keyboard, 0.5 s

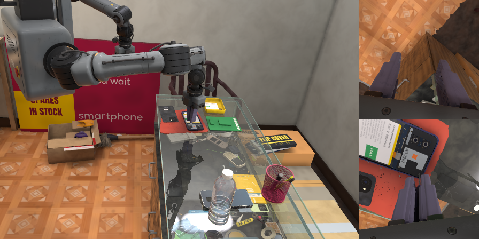R 117 703 1235, 0 100 0, 68 0 -74, 9. L -235 661 1649, 0 100 -1, 83 0 56, 50. Base. Camera 1723, 5 50 87, 100 -9 0

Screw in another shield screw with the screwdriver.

R> d1 s3 e65 x9
